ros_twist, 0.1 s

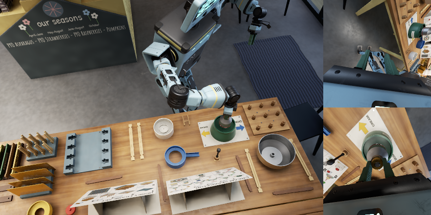R 483 -200 188, 1 0 -100, -42 91 -1, 30. L 301 406 217, 17 -53 -83, -3 -84 54, 42. Base. Camera 773 -984 1469, -41 38 -83, 76 64 -8

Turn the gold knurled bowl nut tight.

right_twist: {linear: {x: 0.000, y: 0.000, z: 0.000}, angular: {x: 0.00, y: 0.00, z: 0.00}}
right_gripper: {position: 0.048}
left_twist: {linear: {x: 0.000, y: 0.000, z: 0.000}, angular: {x: 0.00, y: 0.00, z: 0.00}}
left_gripper: {position: 0.042}
cmd_vel: {linear: {x: 0.000, y: 0.000}, angular: {z: 0.00}}
